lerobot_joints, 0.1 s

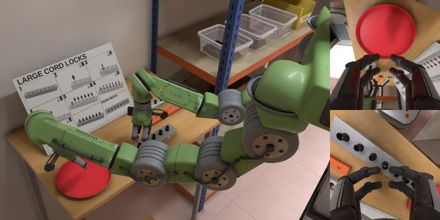R joints -30 24 30 56 125 142 38, 540 64 56, 0 0 -100, -45 89 0, 16, tips 18 -16 131, 18 16 131, -18 15 130, -18 -15 130. L joints 23 34 27 47 144 152 -73, 607 303 104, 3 -45 -89, 100 7 0, 21, tips 18 19 146, 18 -19 146, -18 -18 146, -18 19 147. Torso joints 675. Base. Camera -24 780 943, 42 -64 -64, -81 -58 4
{"right_j1.pos": -29.7, "right_j2.pos": 24.2, "right_j3.pos": 30.1, "right_j4.pos": 55.6, "right_j5.pos": 124.7, "right_j6.pos": 141.7, "right_j7.pos": 37.8, "right_grip.pos": 13, "right_thumb_x.pos": 18.4, "right_thumb_y.pos": -15.8, "right_thumb_z.pos": 130.6, "right_index_x.pos": 18.4, "right_index_y.pos": 16.1, "right_index_z.pos": 130.5, "right_middle_x.pos": -18.4, "right_middle_y.pos": 15.0, "right_middle_z.pos": 130.4, "right_ring_x.pos": -18.4, "right_ring_y.pos": -14.9, "right_ring_z.pos": 130.1, "left_j1.pos": 22.9, "left_j2.pos": 34.1, "left_j3.pos": 26.5, "left_j4.pos": 47.5, "left_j5.pos": 144.4, "left_j6.pos": 152.3, "left_j7.pos": -72.6, "left_grip.pos": 17, "left_thumb_x.pos": 18.3, "left_thumb_y.pos": 18.5, "left_thumb_z.pos": 146.1, "left_index_x.pos": 18.4, "left_index_y.pos": -18.9, "left_index_z.pos": 146.2, "left_middle_x.pos": -18.4, "left_middle_y.pos": -18.4, "left_middle_z.pos": 146.4, "left_ring_x.pos": -18.4, "left_ring_y.pos": 18.8, "left_ring_z.pos": 146.6, "t1.pos": 674.6, "forward.pos": 0.0, "left.pos": 0.0, "turn_left.pos": 0.0}

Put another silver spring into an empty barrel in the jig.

{"right_j1.pos": -26.7, "right_j2.pos": 21.7, "right_j3.pos": 33.9, "right_j4.pos": 55.9, "right_j5.pos": 122.2, "right_j6.pos": 144.9, "right_j7.pos": 32.4, "right_grip.pos": 13, "right_thumb_x.pos": 18.4, "right_thumb_y.pos": -15.6, "right_thumb_z.pos": 130.1, "right_index_x.pos": 18.4, "right_index_y.pos": 15.7, "right_index_z.pos": 130.8, "right_middle_x.pos": -18.4, "right_middle_y.pos": 15.6, "right_middle_z.pos": 130.8, "right_ring_x.pos": -18.4, "right_ring_y.pos": -15.3, "right_ring_z.pos": 130.0, "left_j1.pos": 22.8, "left_j2.pos": 34.1, "left_j3.pos": 26.5, "left_j4.pos": 47.5, "left_j5.pos": 144.3, "left_j6.pos": 152.3, "left_j7.pos": -72.5, "left_grip.pos": 17, "left_thumb_x.pos": 18.3, "left_thumb_y.pos": 19.1, "left_thumb_z.pos": 146.0, "left_index_x.pos": 18.4, "left_index_y.pos": -19.1, "left_index_z.pos": 146.3, "left_middle_x.pos": -18.4, "left_middle_y.pos": -18.2, "left_middle_z.pos": 146.7, "left_ring_x.pos": -18.4, "left_ring_y.pos": 18.9, "left_ring_z.pos": 146.6, "t1.pos": 674.6, "forward.pos": -0.1, "left.pos": -0.1, "turn_left.pos": 0.0}
